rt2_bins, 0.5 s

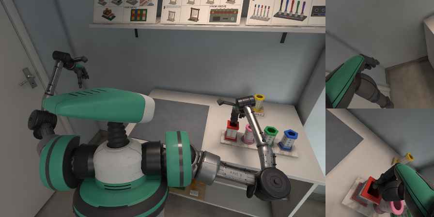R 418 -528 134, 0 0 -100, 95 -32 0, 0, tips 15 53 119, 25 49 125, 5 40 118, -10 40 65, -21 39 58. L 669 328 286, 0 0 -100, -100 0 0, 96, tips 15 12 123, 21 -106 124, 4 -106 125, -13 -107 122, -28 -104 102. Base. Camera -325 -173 784, 81 2 -59, -1 -100 -5

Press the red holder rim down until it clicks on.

0 118 132 169 128 128 128 184 128 116 129 127 140 129 128 140 129 128 128 129 128 128 130 128 128 128 128 128 128 0 128 128 128 128 128 128 128 128 128 128 128 128 128 128 128 128 128 128
